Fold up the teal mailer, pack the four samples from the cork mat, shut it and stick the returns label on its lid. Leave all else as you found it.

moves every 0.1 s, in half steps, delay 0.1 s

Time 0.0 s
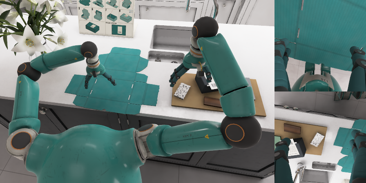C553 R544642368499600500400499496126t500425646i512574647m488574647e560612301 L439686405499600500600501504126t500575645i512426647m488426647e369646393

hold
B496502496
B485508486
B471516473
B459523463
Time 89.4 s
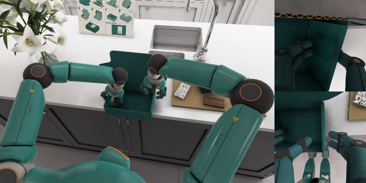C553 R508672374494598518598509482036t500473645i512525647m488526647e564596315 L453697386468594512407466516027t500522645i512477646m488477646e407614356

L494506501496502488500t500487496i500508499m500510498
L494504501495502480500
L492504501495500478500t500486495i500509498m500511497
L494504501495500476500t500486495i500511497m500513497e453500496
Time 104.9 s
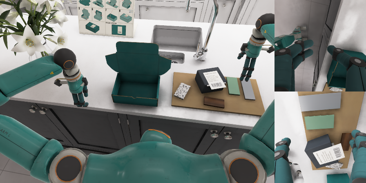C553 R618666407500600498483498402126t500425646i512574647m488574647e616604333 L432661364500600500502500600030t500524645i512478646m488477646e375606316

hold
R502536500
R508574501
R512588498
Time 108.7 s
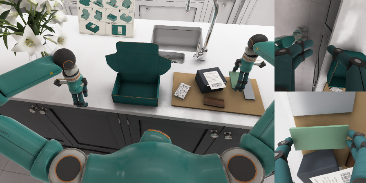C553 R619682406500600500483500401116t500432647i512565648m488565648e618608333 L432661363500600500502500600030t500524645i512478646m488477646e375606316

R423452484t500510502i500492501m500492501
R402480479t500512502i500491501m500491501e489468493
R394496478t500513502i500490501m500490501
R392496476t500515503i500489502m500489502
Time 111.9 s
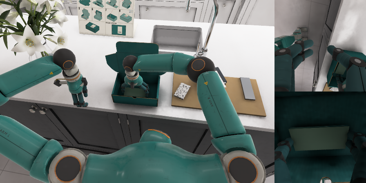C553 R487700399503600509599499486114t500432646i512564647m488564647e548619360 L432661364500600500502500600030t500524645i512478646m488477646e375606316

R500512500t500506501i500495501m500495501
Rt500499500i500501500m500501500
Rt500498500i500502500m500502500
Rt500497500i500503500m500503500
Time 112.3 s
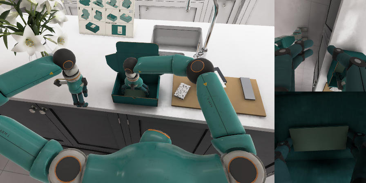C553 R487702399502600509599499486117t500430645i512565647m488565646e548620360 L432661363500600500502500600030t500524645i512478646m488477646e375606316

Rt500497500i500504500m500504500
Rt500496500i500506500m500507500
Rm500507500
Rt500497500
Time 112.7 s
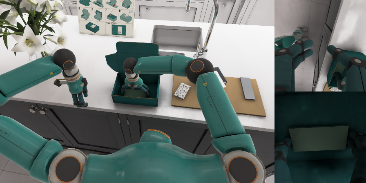C553 R487702399502600509599499486126t500426646i512572647m488572646e548620360 L432661363500600500502500600030t500524645i512478646m488477646e375606316

Rm500501500
hold
Rt500501500
Rt500505501i500497501m500496501
Rt500509503i500493502m500493503
Rt500512504i500491503m500491503
R502496500t500508503i500495502m500494502
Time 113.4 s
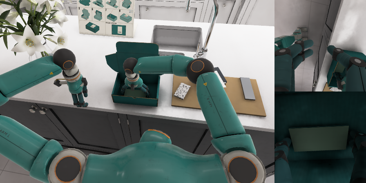C553 R487702399502600509599499486125t500428646i512568648m488571647e548619360 L432661363500600500502500600030t500524645i512478646m488477646e375606316

R502466500t500505501i500499500m500496501
R502430500t500498499i500502499m500502499
R500408500i500500499
R506412497i500501499
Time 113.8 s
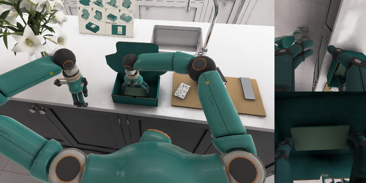C553 R487692399502600509599499486120t500431647i512568648m488568648e549613359 L432661364500600500502500600030t500524645i512478646m488477646e375606316

R532426496t500497499i500505499m500503499
R563440491t500497499i500505499m500503499
R593460487
R611478483e605466482
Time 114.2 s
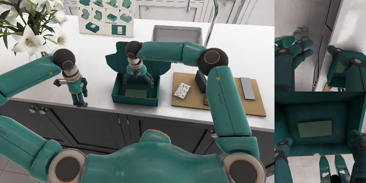C553 R496676397502600509599499486126t500428646i512572647m488571647e563604357 L432661364501600500502500600030t500524645i512478646m488477646e375606316

R619490482e608474475
R617490482e603482470
R617488482
R616488480500500498500
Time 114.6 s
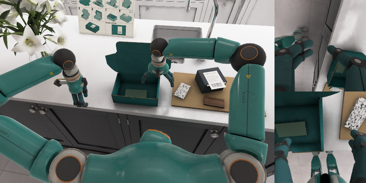C553 R522674393502600509599499486126t500426646i512572647m488572647e586599350 L432661364501600500502500600030t500524645i512478646m488477646e375606316

R619490482
R619492486t500504500i500496500m500496500
R621496496498500498500t500512500i500489500m500488500e578504447
R620500504496500499500i500489500e566508451
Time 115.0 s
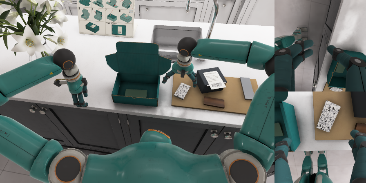C553 R548672390502600509599499486124t500429646i512570647m488570647e607599339 L432661363501600500502500600030t500524645i512478646m488477646e375606316

R616502511t500510499i500490499m500489499e557514456
R619504514496502501500t500507499i500490499m500489499e551518459
R619504516496502501500t500506500i500489500m500489500e543518462
R619506516496500499500t500505500i500488500m500487500e534518469
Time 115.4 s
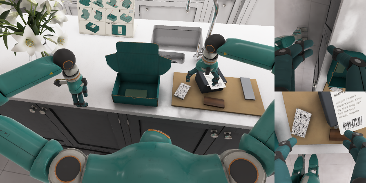C553 R574672393502600506599499486097t500441645i512556646m488555646e618603330 L432661364500600500502500600030t500524645i512478646m488477646e375606316

R617504517496500499500t500506500i500494500m500494500e530516470
R617506515t500508500i500495500m500495500e523516479
R617506515496502499500t500509500i500496500m500497500e518514483
R619502514t500499500i500497500
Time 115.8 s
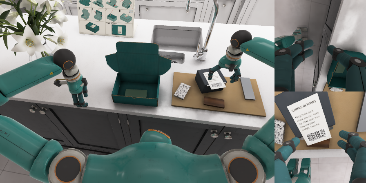C553 R600673397502600504599499486081t500449646i512547647m488546646e624606325 L432661364500600500502500600030t500524645i512478646m488477646e375606316

R617506515496500501500t500505500i500491500m500491500
R617502515498500500500t500503500i500499500m500499500
R615504515496502499500t500505500m500501500
R607506514
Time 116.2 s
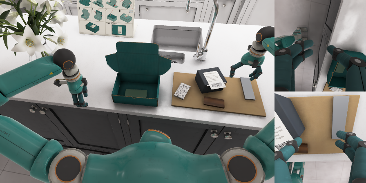C553 R626674400502600501599499485071t500453646i512542647m488541646e625611326 L432661363500600500502500600030t500524645i512478646m488477646e375606316

R566504509
hold
R500498500
hold
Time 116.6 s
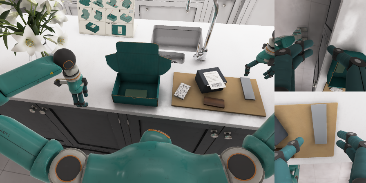C553 R638675402502600500599498485072t500455646i512544647m488544646e624613328 L432661364500600500502500600030t500524645i512478646m488477646e375606316

R500506500500500500500
R498536500
R498566500
R498578500e503522506
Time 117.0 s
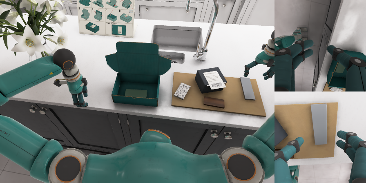C553 R637680402502600500599498485072t500455646i512544647m488544646e625616329 L432661363500600500502500600030t500524645i512478646m488477646e375606316

R498576500
R498562500
R500550500
R500540500
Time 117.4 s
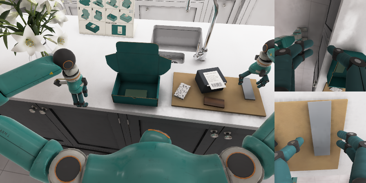C553 R637695402502600500599498485072t500455646i512544647m488544646e625620330 L432661364500600500502500600030t500524645i512478646m488477646e375606316

R500536500t500504500i500496500m500496500
R500522500t500511500i500488500m500488500
Rt500512500i500488500m500488500
Rt500512500i500488500m500488500
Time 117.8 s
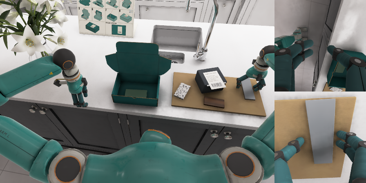C553 R636699402501600501599499485064t500457646i512538647m488538646e625622330 L432661363500600500502500600030t500524645i512478646m488477646e375606316

Rt500512500i500501500m500488500
Rt500512500i500504500m500495500
Rt500505500i500499500m500499500
Rt500508498i500491499m500496499
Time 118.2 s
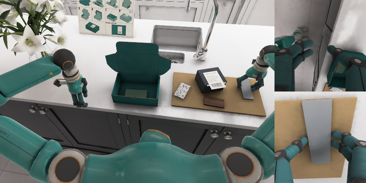C553 R636699402501600501599499485051t500465646i512536647m488530647e625622331 L432661363500600500502500600030t500524645i512478646m488477646e375606316

Rt500515496i500483497m500489497
Rt500522494i500482496m500484496
R506508497i500487497m500484496
R506490497t500522494i500485497m500482496
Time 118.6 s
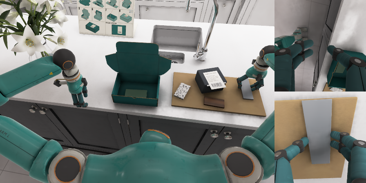C553 R636700402501600501599499485045t500467645i512528646m488528646e625622331 L432661363500600500502500600030t500524645i512478646m488477646e375606316

R504464497
R500424500
R496398499m500482495
R477400497
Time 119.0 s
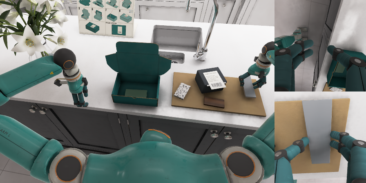C553 R637689402502600500599498485044t500467645i512529646m488528646e625617328 L432661364500600500502500600030t500524645i512478646m488477646e375606316

R455416494e494458489
R426450492e496464486
R404480489e497472490
R391498486e497484494
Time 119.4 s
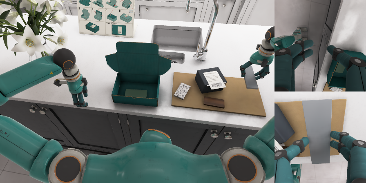C553 R625674400502600500599498485044t500467645i512529646m488528646e624609325 L432661364500600500502500600030t500524645i512478646m488477646e375606316

R391496488500500500500e492486503
R391496488
R391498486
R391500486
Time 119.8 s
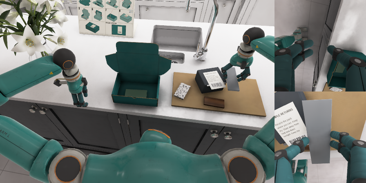C553 R601673397503600500599497485044t500467645i512529646m488528646e622606327 L432661363500600500502500600030t500524645i512478646m488477646e375606316

R391498488
R389498489e468484531
R391496486e462478531
R391496486
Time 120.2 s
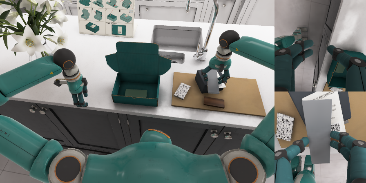C553 R577673393502600500599498485044t500467645i512529646m488528646e615603333 L432661364500600500502500600030t500524645i512478646m488477646e375606316

R391496486
R391498488500504500500
R390500493500514502500
R393502502500534502500e429486542
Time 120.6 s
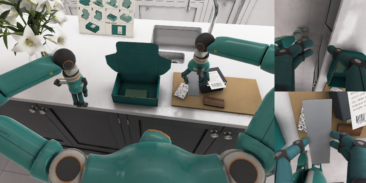C553 R553672390503600500598497482044t500467645i512529646m488528646e604600342 L432661363500600500502500600030t500524645i512478646m488477646e375606316

R397502512500554502500e419484541
R399502518500564502500
R403506517500568500500
R404502519502570500500
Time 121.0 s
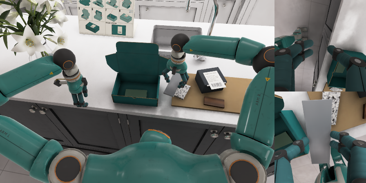C553 R531673393502600499583497444044t500467645i512529646m488528646e585598350 L432661364500600500502500600030t500524645i512478646m488477646e375606316

R404504519500570502500
R403504517500572502500
R411504516502566502500
R447502511502540500500
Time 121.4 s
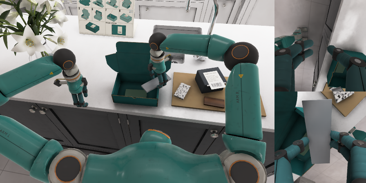C553 R509674396501600498543498410044t500467645i512529646m488528646e565599355 L432661364500600500502500600030t500524645i512478646m488477646e375606316

R482500504500514500500
hold
hold
hold
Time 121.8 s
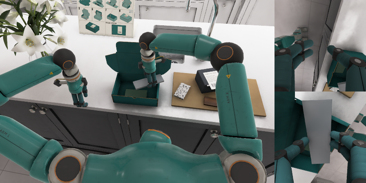C553 R505674397501600498532498405044t500467645i512529646m488528646e563600355 L432661364500600500502500600030t500524645i512478646m488477646e375606316

hold
R461502507500530502500
R421508515500558502500
R415524515500560500500e407522502
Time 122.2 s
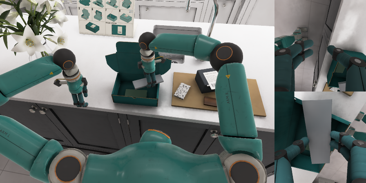C553 R499675399500600498517498401044t500467645i512529646m488528646e554602356 L432661363500600500502500600030t500524645i512478646m488477646e375606316

R431540513500550500500
R461554507500530500500
R488566502
R500566502
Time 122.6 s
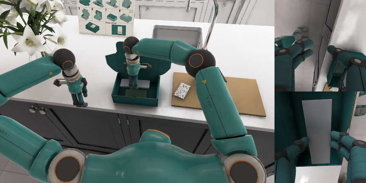C553 R487685401500600498487498401044t500467645i512529646m488528646e543609357 L432661363500600500502500600030t500524645i512478646m488477646e375606316

R502560502
R500544500502500500500
R498530498
R500522500
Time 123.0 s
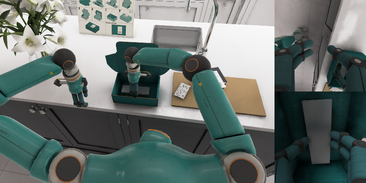C553 R487696401500600498487498401044t500467645i512529646m488528646e542614358 L432661364500600500502500600030t500524645i512478646m488477646e375606316

R502520500t500516496i500488497m500486496
R500512500t500505499i500496499m500495499
R500504500t500499500i500501500m500501500
Rt500498500i500502500m500502500
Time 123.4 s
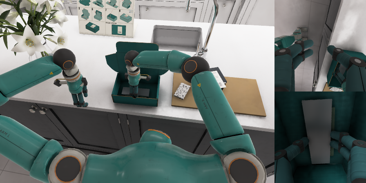C553 R487699401500600498487498401047t500465645i512529646m488529646e542616358 L432661363500600500502500600030t500524645i512478646m488477646e375606316

Rt500497500i500504500m500504500
Rt500496500i500505500m500505500
Rt500495500i500508500m500508500
Rt500498501i500509501m500509501
Rt500500501i500509501m500509501
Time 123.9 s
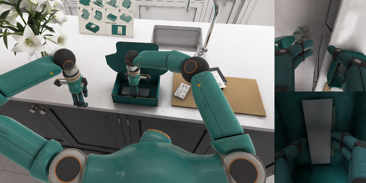C553 R487699401500600498487498401055t500461645i512533646m488533646e542616359 L432661364500600500502500600030t500524645i512478646m488477646e375606316

Ri500504500
R500494500t500501500i500499500m500501500
R500462500m500498500
R500430500m500497500
